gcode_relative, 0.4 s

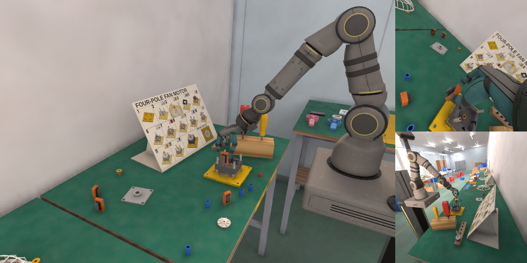R 452 95 142, -1 14 -99, 100 6 0, 12, tips 13 22 104, 14 56 105, 5 38 53. Base. Camera 150 857 577, 44 -81 -40, -88 -48 1

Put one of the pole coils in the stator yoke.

G91 G1 X12.4 Y-53.1 Z-21.8 A0.0 B0.0 C-2.7 S0.0
M100 (thumb) 2.0 0.3 1.0
